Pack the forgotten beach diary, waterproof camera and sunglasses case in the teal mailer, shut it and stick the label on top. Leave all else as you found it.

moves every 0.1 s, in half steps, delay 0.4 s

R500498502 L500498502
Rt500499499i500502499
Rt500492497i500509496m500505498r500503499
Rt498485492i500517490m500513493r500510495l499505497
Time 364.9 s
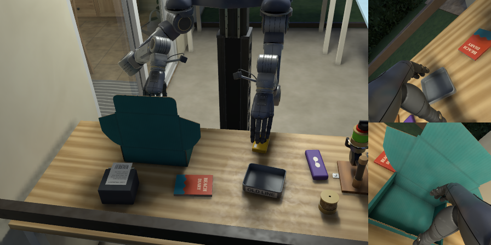C537 R459708554500600500470500405096t515488623i521606624m504606625r487607622l472604602e422698630 L547712509500600500530500595096t515512623i521394624m504394625r487393622l472396602e572721578

Rt499480487i500522484m500520486r500515490l499511492 L502500502
Rt500484487i500517488m500514489r500516488l498517485
Rt500491492i500510490m500510491l499513488
Rt501496495i500504495m500506495r500508493
Rr500506495l499504495
Rt501501500i500498501m500500501r500502499l500502498 Lt500499500i500501500m500501500r500501500
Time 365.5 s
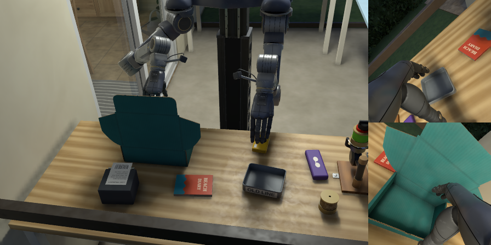C537 R459708554500600500470500405096t514473616i521621617m504619618r487616617l471609599e422698630 L547712509500600500530500595096t515512623i521394624m504394625r487393622l472396602e572721578

R508498498498498500500t500508507i500488509m500490508r500489509l502495505 L504502499500496500500t500491501i500509501m500509500r500509500l500507504
R521492491t500512510i500488510m500487510l502494506 L512508497500490502500t500495501i500504501m500504500r500508500l500505503
R541482481494494501500t500511508i500489508m500488508r500489508l501491508 L521518493498482502500t500490502i500506501m500505500r500508500l500507503
R563474468491490504500t500508505i500495503m500495503l500497503 L532526489499472504500t500495500i500505500m500505500r500504500
R580468462489486505500t500500501i500499500m500500499l500497503 L536530488499466504500i500504500m500505500r500503500
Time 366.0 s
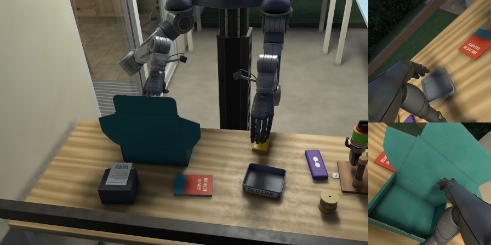C537 R459708554500600500470500404096t515465607i521628608m504629610r487629606l470623587e422698629 L547712509500600500530500596096t515511623i521396625m504395625r487394622l472396602e572721578

R587464456486486503500t500499499i500498501m500499500e524468425 L536530488499466504500t500501500i500499500m500501500
R589462456486486501500t500497498i500499501m500499501e529464426 L534526488499466504500t500492501i500504501m500503500r500501500
R589462456486486501500t500501500e537468428 L533520491498466502500t500499500i500502500m500502500
R585468451488486503500t500504502i500501500m500501500e543470433 L529516494498466502500t500501499
R577476448491488504500t500508503i500497501m500498500e546470439 L528516496501464504500
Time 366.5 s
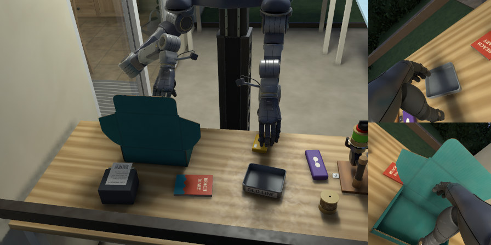C537 R474702546498600492479492403096t515477617i521616617m504617618r487616616l472614595e427692613 L554718506497600499506501600081t515501624i521405626m504404625r488404622l472404606e574724583

R565488443493492506500t500501501i500500501m500500501e548474447 L528514496501464504500
R553500435496496509500t500503501i500498501m500499501e550474450 L528512496498466502500
R541514427501502512500t500508503i500495502m500497501e553474453 L528512496498466502500
R528528422505506515500t500498499i500500499m501500500e558474457 L528512496498466502500
R516540417508508519500i500503499m500501500e561476460 L528512496498466502500
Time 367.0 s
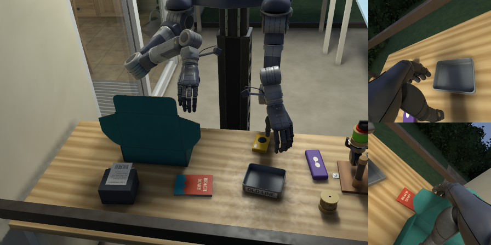C537 R497693531496598482492481402096t515481618i521614619m504615619r487616616l472613596e439684595 L563724503494600498473501596080t515500624i521406626m504406625r488405622l472404606e574726585

R506552415511510520500e566484465 L528514498498466502500
R496560419513510520500e565486471 L531514499498464502500
R492566428512508516500 L533514501498464502500
R489570439509504512500 L535514501498466502500
R483574451508502510500 L537514502496466501500
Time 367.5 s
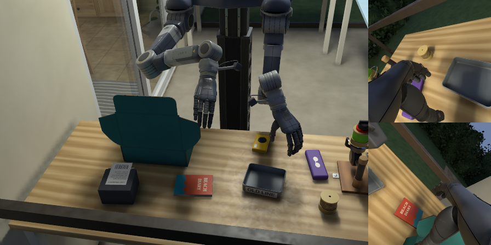C537 R505700509481597487490485402096t515480618i521615619m504615620r487616616l472613596e456677583 L571728502492600494443501582080t515501624i521406626m504406625r488405622l472404606e573726586

R480580464508500508500 L538516504496466501500
R476584475505498505500 L540516504498466502500
R473586479505498503500 L542516505498466502500
R473582481504498501500 L544516507498464500500
R479568488504496501500 L545518509498464500500
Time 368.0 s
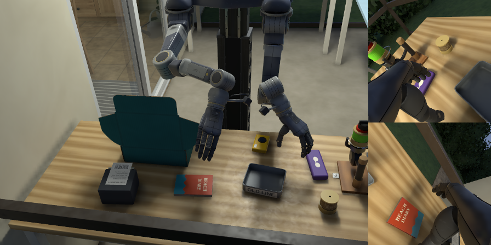C537 R502719492468595499487495401096t515479618i521615619m504615620r487616616l472613596e472677579 L580732501493599489419501558080t515501624i521406626m504406625r488405622l472404606e573726586

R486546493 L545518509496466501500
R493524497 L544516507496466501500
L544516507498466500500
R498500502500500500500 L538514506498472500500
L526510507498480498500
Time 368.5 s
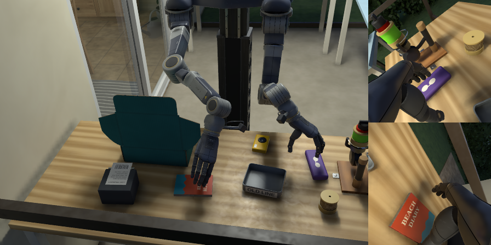C537 R496740487466594504489500401096t515479618i521615619m504615620r487616616l472613596e478683579 L593737502496599485404500528080t515501624i521406626m504406625r488405622l472404606e574726586

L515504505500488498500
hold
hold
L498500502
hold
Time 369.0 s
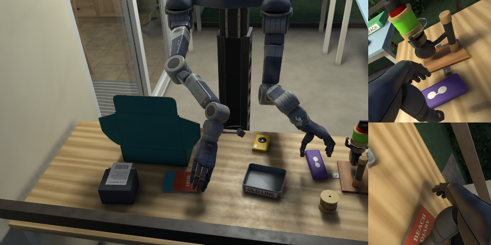C537 R496742486466594504490500401096t515479618i521615619m504615620r487616616l472613596e479683580 L602741503499598482400500504080t515501624i521406626m504406625r488405622l472404606e574725584

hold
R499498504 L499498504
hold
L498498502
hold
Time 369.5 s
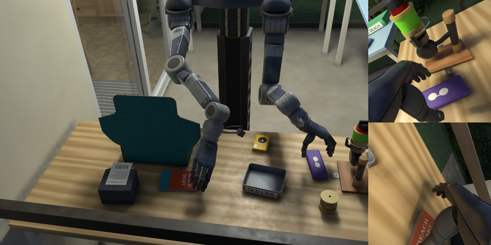C537 R496742486466594504489500401096t515479618i521615619m504615620r487616616l472613596e478683579 L603741503500598483400500502080t515501624i521406626m504406625r488405622l472404606e574725584

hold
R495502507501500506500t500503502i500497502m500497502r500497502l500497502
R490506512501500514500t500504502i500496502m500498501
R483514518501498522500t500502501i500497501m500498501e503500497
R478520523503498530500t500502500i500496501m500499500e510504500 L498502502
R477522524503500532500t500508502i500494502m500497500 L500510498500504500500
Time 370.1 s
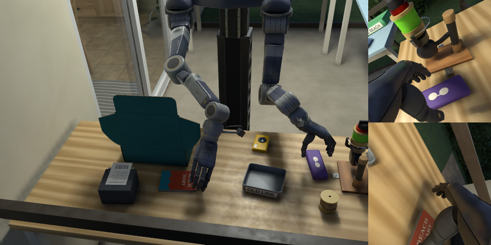C537 R495742487464593504489500401096t515479618i521615619m504615621r487615617l472612597e478683580 L603741503500598483400500502080t515501624i521406626m504406625r488405622l472404606e574725584

R478522523504500530500t500499500i500501500m500499500 L499522494500508500500
R483522516502498520500t500503501i500499500m500498501 L501536496
R490526508500500510500t500496500i500504499m500501501 L500544500
R493524504m500501500 L498536500
R497520503t500497499 L498524500
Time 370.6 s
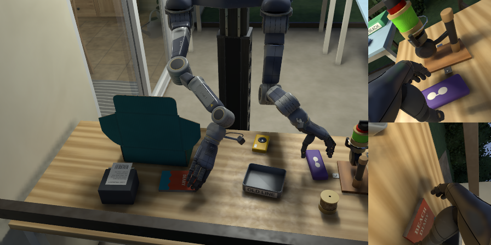C537 R489747492441581506490500400096t515486620i521608622m504611621r487613618l472610598e481685580 L603744503500599483400500505080t515501624i521406626m504406625r488405622l472404606e574725585

R498512502 L500510502
hold
hold
Rt500504502i500494503m500496502r500496502l500496503 L498500502t500494500i500503500m500504500r500504500l501512503
Rt500511505i500486505m500489504r500488503l500490507 Lt500486500i500511500m500512500r500512500l501519503
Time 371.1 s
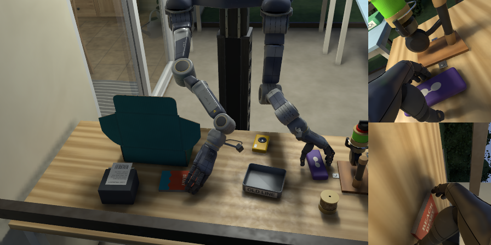C537 R487753493437578506490500400096t515482620i521612621m504612622r487613618l472610598e484688581 L603752502500599483400500505080t515501624i521406626m504406625r488405622l472404606e575726587

Ri500487504m500489503r500488503 Lt500487500i500511500m500512500r500512500l500511502
Rt500509503i500501500m500491502r500491501l501493504 Lt500488500i500511500m500512500r500512500l500506500
Rt500501500i500503500m500504500r500500501l501500500 Lt500496500l500499500
Rt501506501i500497501m500504500r500502500 Lt500496500i500501500m500500499l500501500
Rt500513502i500491503m500501500 Lt500488499i500503499m500500499r500501500
Ri500493502 Lt501482498i500506499m500502499r500502500
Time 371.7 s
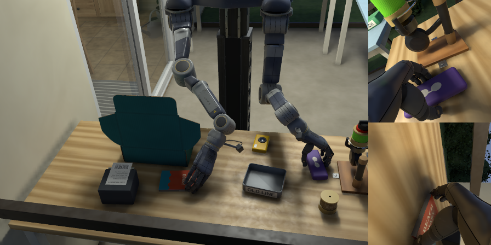C537 R487753493438578506490500400096t515489623i521602625m504602625r488601621l472601604e484688581 L603752502499598483400500505056t515488624i521417626m504417625r488417622l472420609e575727588

Rt500518503i500487503m500493500r500496500l500497502 L500496502
R505498503499500496500i500485503m500493500r500493500l500495503 L500484502t500483497i500510499m500507499l500501500
R511498502500500490500t501519504i500487503 L500468500
R523498501500500484500 L498448500
R531496501499498478500t501522504i501490502 L498434502t499483497l500501500
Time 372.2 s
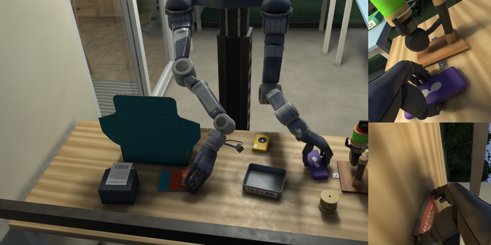C537 R487753493438578506490500400096t515493624i521605624m504603626r487602621l472602604e484688581 L603752502499599483400500505052t516485624i521418625m504419625r487420622l472420609e575727588

R537498500499498476500 L500444502
R534498499499500476500t502514503i501494501m500501500 L500462502
R536500498497500476500t505508502i500497500m500502500 L500480502
R533504499497500476500t506502501i500499500
R529504500498500480500t506503501i500499499m500501500
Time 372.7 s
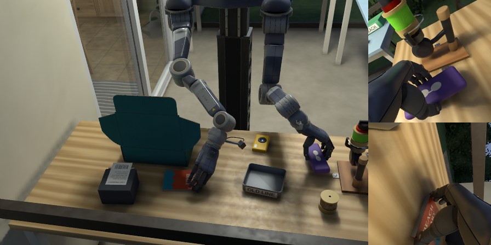C537 R492752492447585505491500400093t514491624i520602625m504597625r488596621l473595607e481688581 L603742502499598483400500505051t516485624i521419625m504420625r487420622l472421609e574725584

R521504502497502486500i500502499
R513504501498500492500t507500501i500506498m500503500r500503500l499504498
R505504503499500496500t507493499i500511497m500508499r500510499l500507496
Rt507488497i500513496m500511498r500512498l500511494
Rt507488496i500512495r500511498l500509495
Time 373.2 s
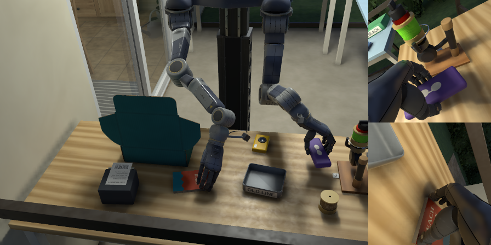C537 R502752491466594504491501400086t508496625i521595627m504599625r488596621l473595607e480688581 L603737502500598483400500505051t516485624i521419625m504420625r487420622l472421609e574724582

Rt507490496
Rt507493496
R497502503i501504498
Rt506497499
R490502502498500502500t505499500
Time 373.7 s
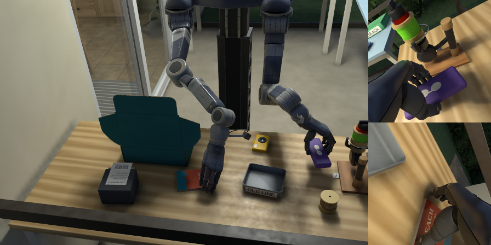C537 R504752491469595504491501400096t511487622i521607624m504609624r487608620l473603603e480688581 L603737502500599483400500505051t516485624i521419625m504420625r487420622l472421609e574724582

R484502503499500504500t505500501
R479504505499500504500t503501501 Lt498482497l501502500
R477504505499500506500t501502501
Rt498504501
R490506502t496504502
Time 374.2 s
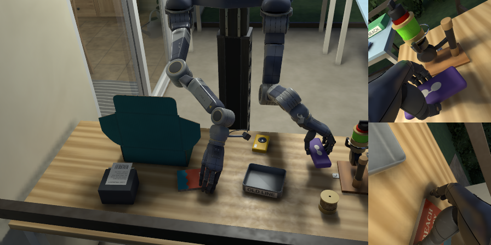C537 R503752491469595503491501400096t518480619i521606624m504610624r487610619l473603603e479688582 L603737502500599483400500505051t516485624i521419625m504420625r487420622l472421609e574724582

Rt494505502
R492506502t494505502
Rt493506501
Rt494505501
Rt495505501
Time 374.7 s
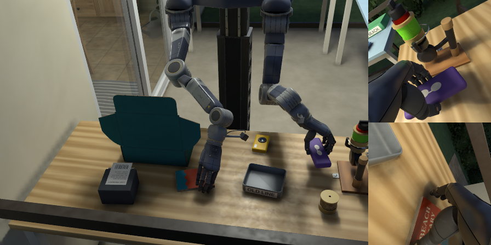C537 R500752492466594504491501400096t522480619i521606624m504610624r487610619l473603603e478688582 L603737502499598483400500505051t515485624i521419625m504420625r487420622l472421609e574724582

Rl499503498 L498496500
Rt498502501i500504498
Rt499501500 Lm500505500r501503499l500501500
Rt500501500
hold
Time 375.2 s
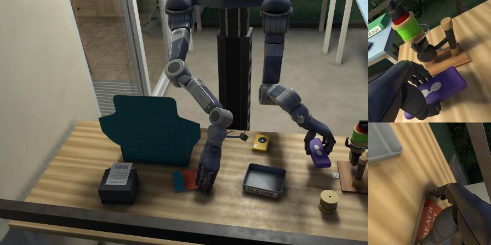C537 R500752492466594504491501400096t513485621i521606624m504610624r487610619l473604603e478689582 L603737502499598483400500505051t515485624i521419625m504420625r487420622l472421609e574724582

R494498501t501501501
R494488501e487492497
R491482506496502501500t501495498i500512494m500505497r500505497l499509494
R489482517497508503500t501494497
R490492521497510505500m500504497
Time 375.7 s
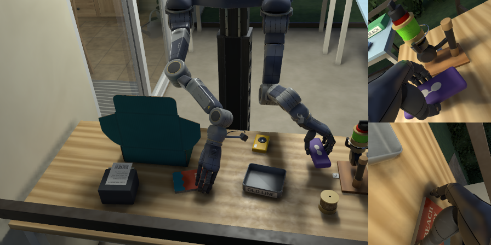C537 R500752492466594504491501400096t513484620i521606624m504610624r487610619l473604602e477689582 L603737502499599483400500505051t515485624i521419625m504420625r488420621l472421609e574723582

R491506516499508504500
R494514510 L500500502
R497516505
R498514502
hold
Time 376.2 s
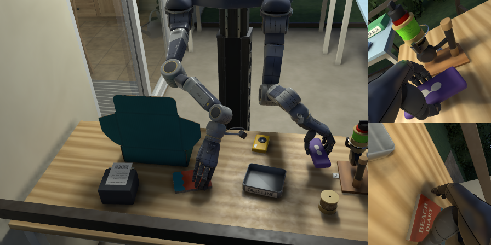C537 R497750495464593504485498401096t515479618i521614621m504615620r487615617l472612597e473689582 L603737502500598483400500505051t515485624i521419625m504420625r488420621l472421609e574724582

hold
Rt500506503i500492503m500497502r500496502l500496503
Rt500513506i500481505m500489505r500488505l500490507
Rm500489505
Rt500510503i500501500m500489503r500490503l501489506
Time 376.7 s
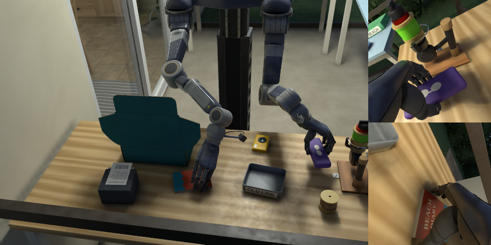C537 R497753495463593505484499401096t515479618i521614620m504615620r487615616l472613596e474690582 L603737502500599483400500505051t515485624i521419625m504420625r488420621l472421609e574724582

Rt501498499m500496501r500493501l501492504
Rt501511503i500490502m500501500l500497502
Rt500522505i500482503m500497501
Rt500533505i500481502m501494501
R499500504t501534505
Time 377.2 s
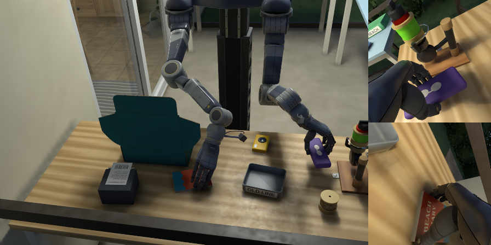C537 R497753495464593505485499401096t514487622i521604625m504606625r487602622l472600605e474690582 L603737502500599483400500505051t515485624i521419625m504420625r488420621l472421609e574724582

R502494502t502532504
R506486501
R514472499498500500500t502529504i499481502m500493501
R520462498
R524458497
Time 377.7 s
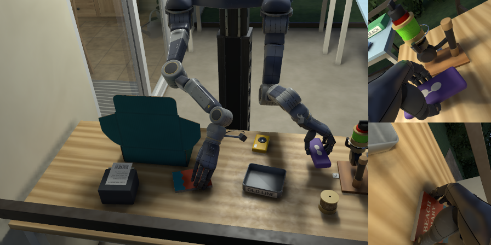C537 R497753495463593505484499401096t514489623i522601625m504605625r487599622l472597606e474689582 L603737502499598483400500505051t515485624i521419625m504420625r488420621l472421609e574724582

R522462497t501521501i499487500m500492501r500497500l500499500
R518470498t500512498m500493500
R510482500t499480497i500514499m500497500
Rt499475497
hold
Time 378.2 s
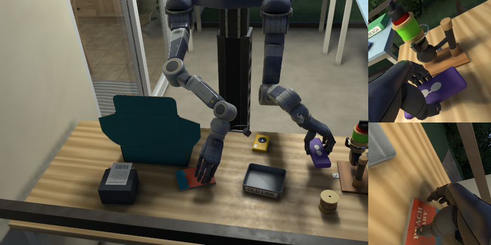C537 R501745494463593504484498401062t516515627i521584627m504600626r487599622l472597606e476687581 L603737502500599483400500505051t515485624i521419625m504420625r488420621l472421609e574724582

Rt500494499m500499500r500499500l499498501 Lt500482497m501506499r500502500l499502500
R495504507500498500500t500503499i500498499m500496499r500495500
R489510515498496502500t500504500
R480520523499492504500t500504500i500497500m500495500r500495500
R477526528499490506500t500501500i500499500m499500500r500497500
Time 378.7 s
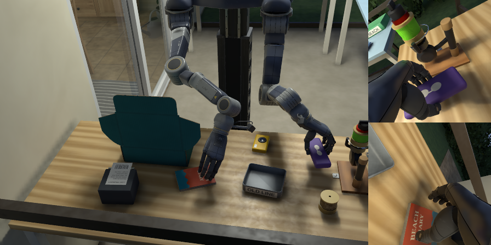C537 R504741494463593504484498401080t515500625i521595626m504595626r487596622l473593608e478684580 L603737502500599483400500505051t515485624i521419625m504420625r488420621l472421609e574724582

R483528524499492504500t500506500i500497500m500499500
R491526514498494502500t500501500i500496500m500499500
R495524507t500506500i500498500m500497500
R499520504t500498500i500499500m500499500
R507512503500502498500
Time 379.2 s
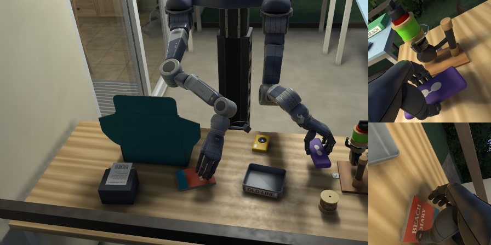C537 R500746498460592501490497400071t515505624i521592626m504590625r488590622l472591609e470690583 L603737502500599483400500505051t515485624i521419625m505420625r488420622l472422609e574724582

R517508504501506494500
R533506509500510490500t502497500i501500500
R543506511499514488500t504498500i502499500
R550504512499516486500i502498500
R552504511499516484500t501500500
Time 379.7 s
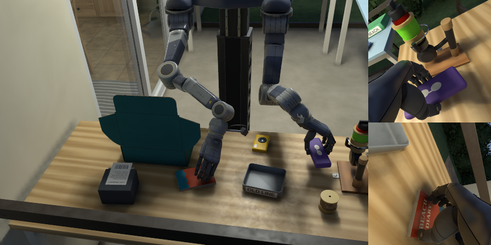C537 R500750499459591500492496400066t513508624i520589625m504588625r488589622l472591609e470691584 L603737502499598483400500505051t515485624i521419625m505420625r488420622l472422609e574724582

R550504512499516484500i503497500
R548500512499516484500i501499500 Lt499482497m500505499l501502500
R541496509497512488500e526492496
R530496508498510490500i499501500e520490496
R517498504
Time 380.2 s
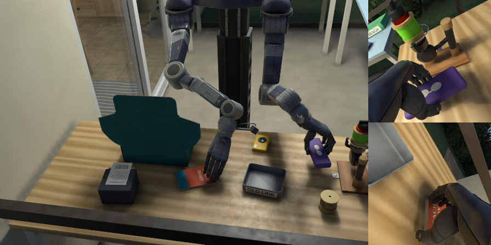C537 R513751501472596503477497403069t516505624i521588625m504588625r488589622l472591609e480692583 L603737502500599483400500505051t515485624i521419625m505420625r488420622l472422609e574724582

hold
hold
hold
hold
R492494502500496502500t500495500i500505500m500505500r500505500l500504498
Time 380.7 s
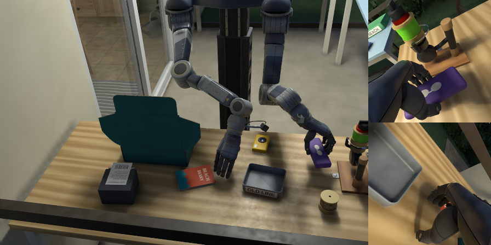C537 R521751503481598504468498405069t515505624i521588625m504588625r488589622l472591609e484691582 L603737502500598483400500505051t515485624i521419625m504420625r488420622l472422609e574724582

R486490501501490504500t500487500i500514500m500514500r500511500l500511495
R479486498501486506500t500481497i500519497m500521498r500521498l500516492
R475486499502484508500t500481494i500519494m500520495r500518496l499518489
R475488497500482508500r500513495
R473492498500482508500i500506497r500506497
R473494500502482510500
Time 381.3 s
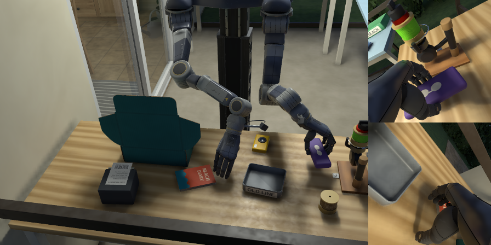C537 R520750503479598504472498404081t515499625i521595625m504594625r487595622l472594607e482691582 L603737502499599483400500505051t515485624i521419625m504420625r488420622l472422609e574724582

R473498500500482510500
R471500498500480508500
R471500498500480508500
R471500498500482510500
R473500500498482511500
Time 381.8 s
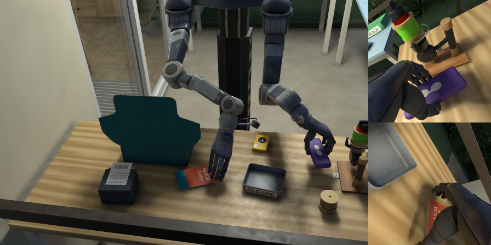C537 R512748502471596501488498401096t515480619i521614620m504614621r487615617l472609599e474691583 L603737502500599483400500505051t515485624i521419625m504420625r488420622l472422609e574724582

R477504499497484507500
R480508500499486504500
R486514501501492504500
R494518501500496502500
R498520500e502502500
